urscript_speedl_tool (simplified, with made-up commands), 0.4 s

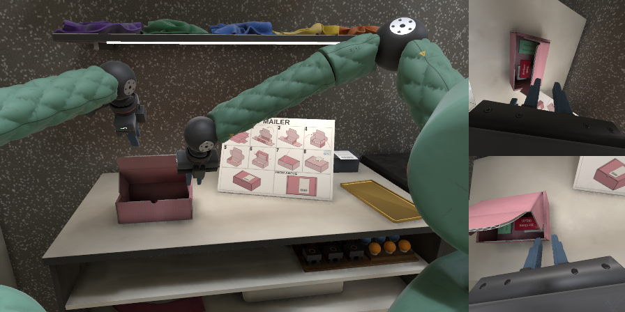R -121 364 853, -19 82 53, 96 4 28, 20. L -282 229 848, -5 81 59, -8 -59 81, 25. Base. Camera 505, 0 32 95, 100 0 0

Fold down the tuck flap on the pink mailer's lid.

right: speedl(in_tool([0.078, 0.115, 0.078, 0.71, -0.06, -1.01]), a=5)
right: rq_move(223)
left: speedl(in_tool([-0.038, 0.011, 0.004, 0.07, 0.00, -0.01]), a=5)
left: rq_move(197)
set_base([0.000, 0.000, 0.002])
